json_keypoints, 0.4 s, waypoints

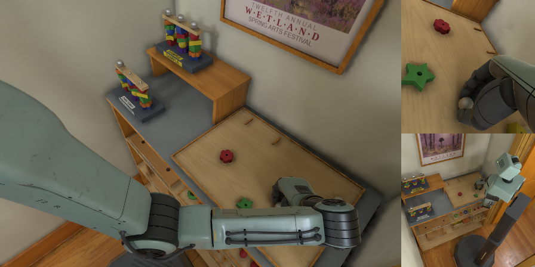R 388 -404 29, 0 0 -100, 94 33 0, 21, tips 20 35 149, 31 75 150, 8 75 150, -13 49 80. Base. Camera 55 -283 678, 59 25 -76, 39 -92 0
{"arm": {"points": [387.9, -403.7, 148.6, 368.5, -410.9, 28.6, 407.0, -397.3, 28.5], "thumb": [19.6, 35.2, 149.0], "index": [30.5, 75.3, 149.9], "middle": [7.9, 75.1, 149.9], "ring": [-13.4, 48.7, 79.6]}, "base": [0.0, 0.0, 0.000]}

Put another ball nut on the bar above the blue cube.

{"arm": {"points": [387.5, -403.0, 154.1, 376.5, -407.2, 34.1, 398.3, -399.6, 34.1], "thumb": [21.0, 51.0, 144.1], "index": [29.3, 66.1, 146.8], "middle": [7.2, 66.4, 146.4], "ring": [-13.4, 48.8, 74.1]}, "base": [0.0, 0.0, -0.001]}
